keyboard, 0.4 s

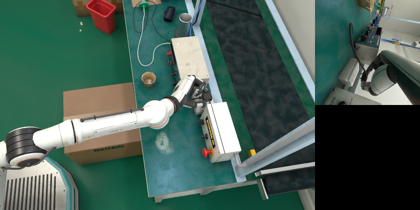R 238 904 484, 90 44 5, -3 -4 100, 17, tips 21 40 176, 22 92 178, 9 63 89, -14 60 80, -31 59 73. Camera 1743, 3 90 44, 100 -4 0

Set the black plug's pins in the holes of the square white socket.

> a1 f9 l1 x15
